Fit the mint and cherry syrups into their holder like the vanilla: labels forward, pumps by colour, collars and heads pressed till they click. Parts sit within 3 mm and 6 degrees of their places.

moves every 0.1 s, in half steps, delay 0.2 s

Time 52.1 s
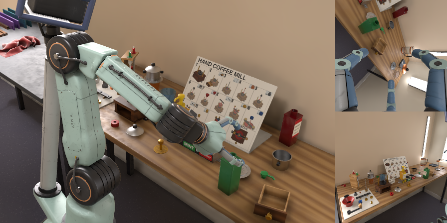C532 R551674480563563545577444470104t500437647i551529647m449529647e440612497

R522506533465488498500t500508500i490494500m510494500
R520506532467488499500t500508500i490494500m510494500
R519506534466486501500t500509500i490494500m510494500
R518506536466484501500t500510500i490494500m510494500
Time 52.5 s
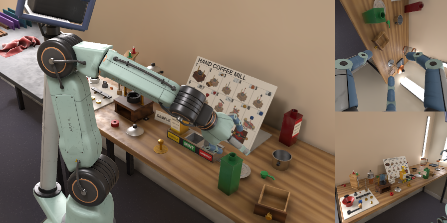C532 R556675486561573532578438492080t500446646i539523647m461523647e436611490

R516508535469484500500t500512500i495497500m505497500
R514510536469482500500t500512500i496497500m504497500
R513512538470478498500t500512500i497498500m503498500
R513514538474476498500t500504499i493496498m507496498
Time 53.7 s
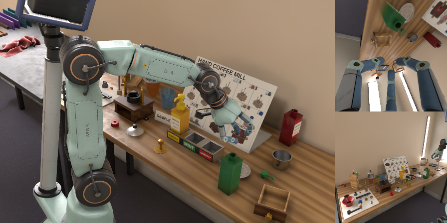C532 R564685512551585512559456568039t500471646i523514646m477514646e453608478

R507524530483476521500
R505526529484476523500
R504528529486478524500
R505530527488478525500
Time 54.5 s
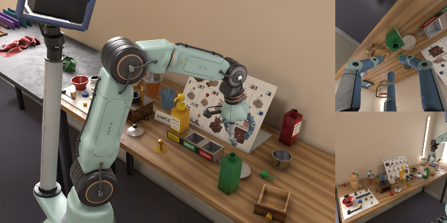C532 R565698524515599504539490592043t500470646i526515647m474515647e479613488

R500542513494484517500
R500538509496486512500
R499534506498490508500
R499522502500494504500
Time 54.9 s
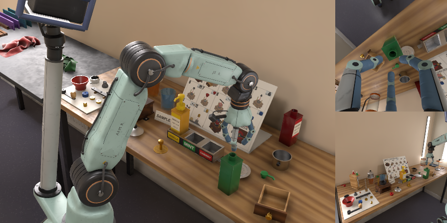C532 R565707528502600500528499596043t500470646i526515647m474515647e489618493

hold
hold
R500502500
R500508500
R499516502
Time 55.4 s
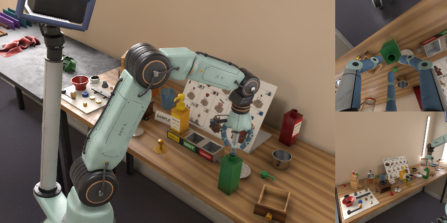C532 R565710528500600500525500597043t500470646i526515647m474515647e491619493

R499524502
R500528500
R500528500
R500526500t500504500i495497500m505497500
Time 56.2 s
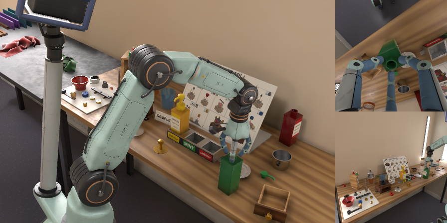C532 R565719528500600500525500597037t500473646i523513647m477513647e493620495

Rt500505500i495497500m505497500
R500500500t500506500i499500500m505497500
Rm502499500
Rt500503498i493496497m505497497
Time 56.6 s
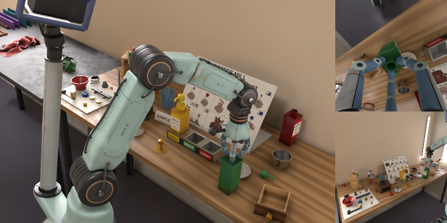C532 R565720528500600500525500597026t500479647i518511647m483510647e493620495

Rt500510495i483490492m515492492
Rt500515492i477487487m520488488
Ri479488488m519489489
hold
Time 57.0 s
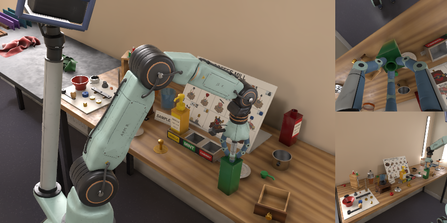C532 R565720528500600500525500597022t500480646i517510647m485509646e493620495

hold
R500490500
R500478500
R499458502500496500500t500515493i479488488m520490488
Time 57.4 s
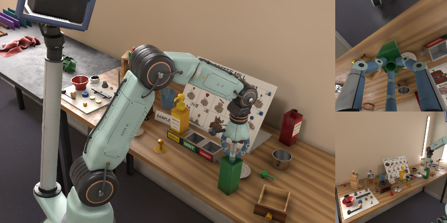C532 R565720528500600500525500597022t500481646i517510647m484508646e493620495

R497440505500488500500t500517491i477486485m523488486
R494422517500476500500t500519490i475485483m525487484
R488414532500466500500t500520489i474484482m526487482
R480422548500456500500m526487483
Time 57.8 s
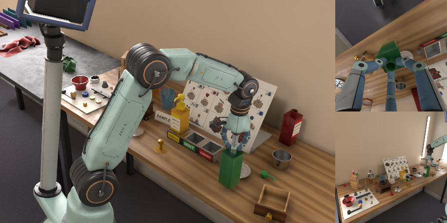C532 R564708530500600500516500599021t500481646i516510647m484508646e490618494

R474436561500450500500
R473450567500446500500
R472464571500444500500
R472478571502444501500
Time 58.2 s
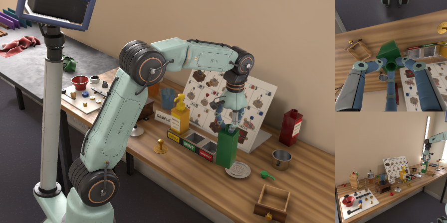C532 R559694542500600500480501598021t500481646i517510647m485509646e487618496

R469484572502444501500
R470488570500446500500
R472492571500446500500
R471496573502444501500
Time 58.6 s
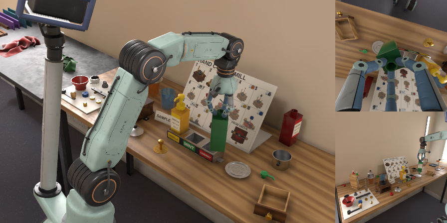C532 R553690556500600500446500584021t500481646i517510647m485509646e487619499

R470500574502444501500
R469504576500446500500
R468508578500446500500
R466518577502450501500
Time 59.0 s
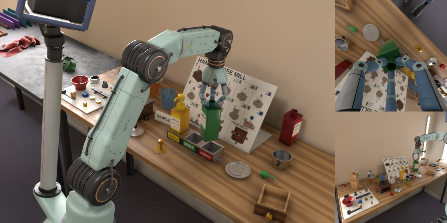C532 R546691574500600499414501550021t500481646i517510647m485509646e488623509

R467528575502456501500
R475536559500466500500
R484542541500474500500
R491540522502482501500
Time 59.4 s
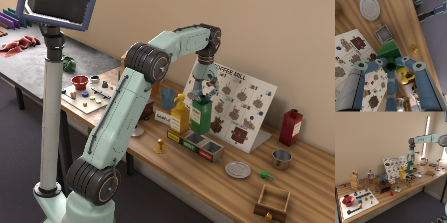C532 R539697589500600499402500519021t500481646i517510647m485509646e490629518

R496532509502490501500
R497514501
hold
hold
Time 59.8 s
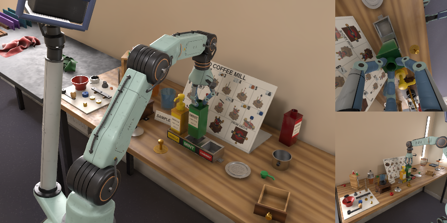C532 R538704593500600499400500510021t500481646i517510647m485509646e490631521

hold
hold
R497500501500498500500
R495504502499496502500
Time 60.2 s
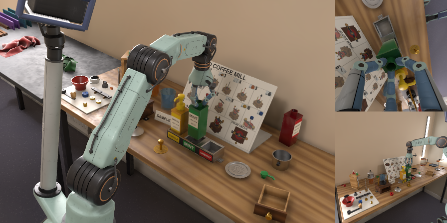C532 R538704593500600500401500510021t500481646i517510647m485509646e490631521

R495510502
R497512501500498500500
R500514500
R500512500
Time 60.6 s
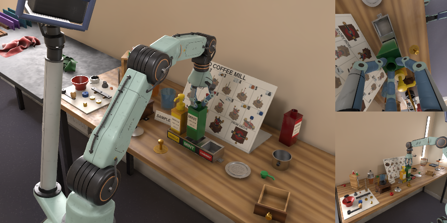C532 R537706593499600499400499508021t500481646i517510647m485509646e490631521

R500512500
R501512498
R501512498
R500510500
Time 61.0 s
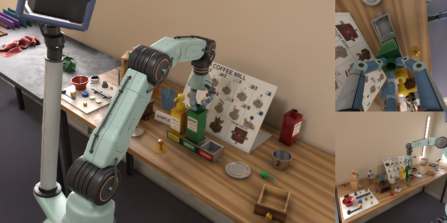C532 R537710593499600499400499508021t500481646i517510647m485509646e491632522

R500504500
hold
hold
hold
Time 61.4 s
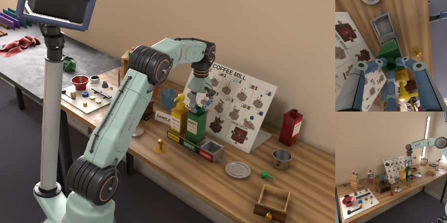C532 R537712593499600499400499508021t500481646i517510647m485509646e491632522

hold
R498506499
R498516499
R500522500
R500522500
R500518500
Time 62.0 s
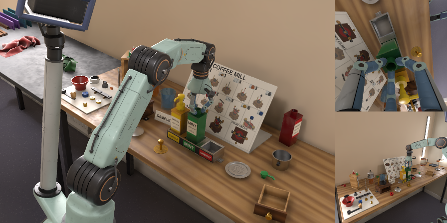C532 R537715593499600499400499508021t500481646i517510647m485509646e491633523

R500516500t500515493i479487488m520490489
R499510497t500505498i493495497m507496497
R499504497t500499500i501500500m499500500
Rt500497500i503501500m498502500
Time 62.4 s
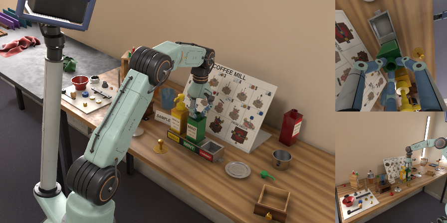C532 R537719593499600499400499508021t500481646i517510647m485509646e492633523

R500502500t500495500i504502500m497503500
Rt500489500i510505499m491506499
Rt500491500i508505499m490506499
Rt500495500i505503500m493504500
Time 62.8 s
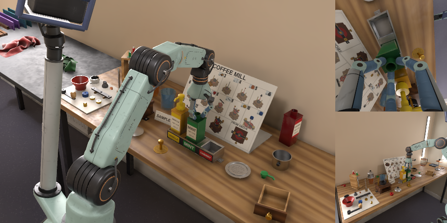C532 R537719593499600499400499508029t500477646i520511647m481511647e492633523

Rm498501500
Rm500500501 E501502
E508519
E522548
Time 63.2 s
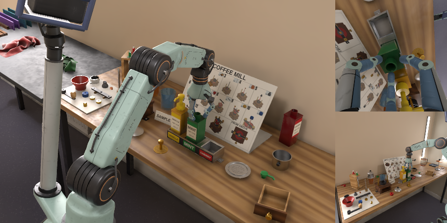C532 R537719593499600499400499508045t500469646i526515646m473516646e492633523

E537582
E548607
E552616
E547604
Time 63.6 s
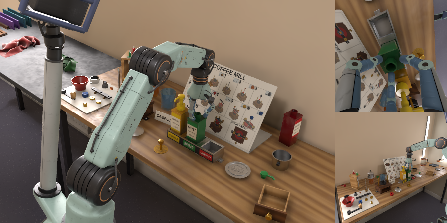C532 R537719593499600499400499508045t500469646i526515647m474515647e492633523

E534575
hold
hold
hold
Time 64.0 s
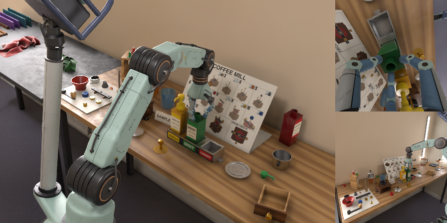C532 R537719593499600499400499508045t500469646i526515647m474515647e492633523

hold
hold
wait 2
R500484500
R501466499
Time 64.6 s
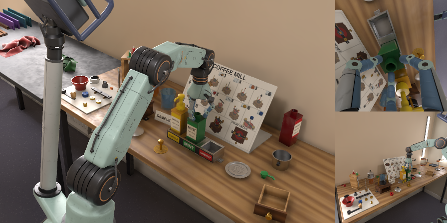C532 R537719593499600499400499508045t500469646i526515647m474515647e492633523

R503456497507500496500
R504452496514500491500
R508458489520502485500
R514470486525502480500
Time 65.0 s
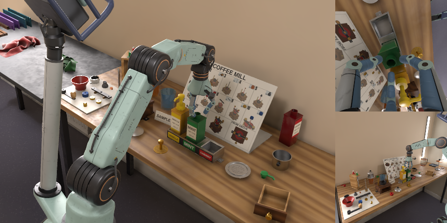C532 R538713593501600501400501508045t500469646i526515647m474515647e491631521

R518482484528500480500
R521490481526500478500
R526496478525502477500
R531500474525502477500
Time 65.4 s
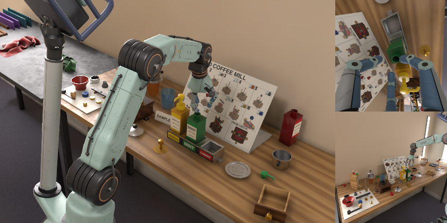C532 R541706591514597519401512510045t500469646i526515647m474515647e485622510

R536508471522502477500
R539514468519504477500
R540516470515504481500
R538518472512502487500
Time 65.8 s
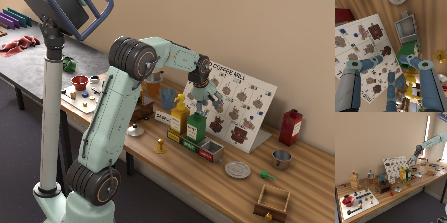C532 R548706586530588536405526514045t500469646i526515647m474515647e480616500

R534516477508502491500
R525512483
R513508490501500499500
hold
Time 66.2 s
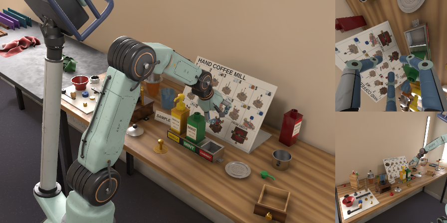C532 R557710580540581544408535519045t500469646i526515647m474515647e480616497

hold
hold
R501498501
R501490501e500492500
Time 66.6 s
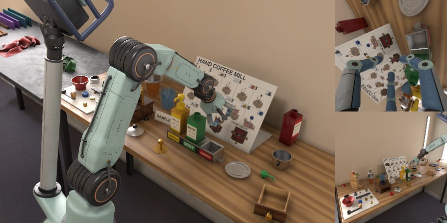C532 R558710579540580544408535519045t500469646i526515647m474515647e481616497

R500476500e500476500
R501460501e500460500
R501450501e499454499
R501446501500500500500e497454497
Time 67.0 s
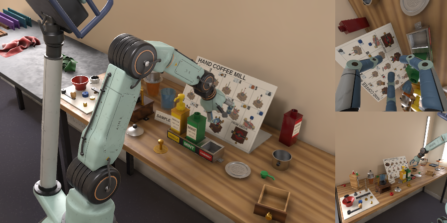C532 R558705579540580544409535519045t500469646i526515647m474515647e480611497

R500450500e499454499
R500456500e501452501
R501460501e503452503
R501460501501500499500e501452504
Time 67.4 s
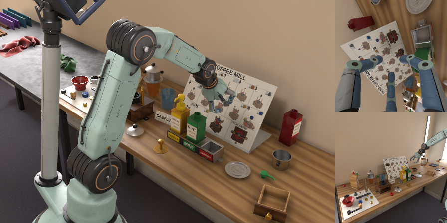C532 R558694579541580544409536520045t500469646i526515647m474515647e480601497

R500462500e503452506
R499472499500500500500e506452508
R497488497499500501500e509462511
R499504499
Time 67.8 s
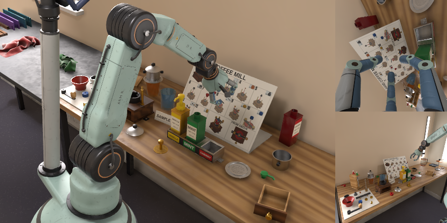C532 R558685579541579545409536520045t500469646i526515647m474515647e481590498

R497508497499500501500
hold
hold
R503496503
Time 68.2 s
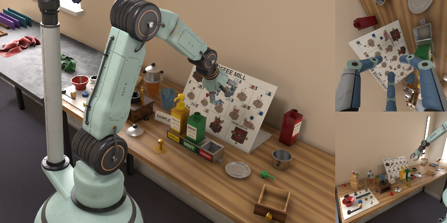C532 R558686579540580544409535520045t500469646i526515647m474515647e482588499

B504500502
B514501508
B527503516
B540505524
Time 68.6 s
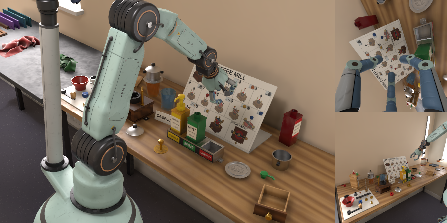C532 R558686581540580545408536519045t500469646i526515647m474515647e483588500

B551507530
B557508533
B559508534
B557507534
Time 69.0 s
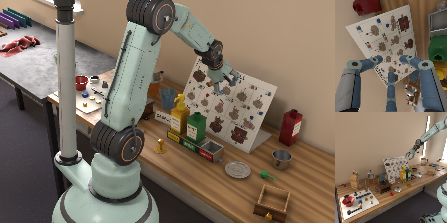C532 R565686604536580548407536511045t500469646i526515647m474515647e496588517

B552506531
B541505525
B530504518
B516502510
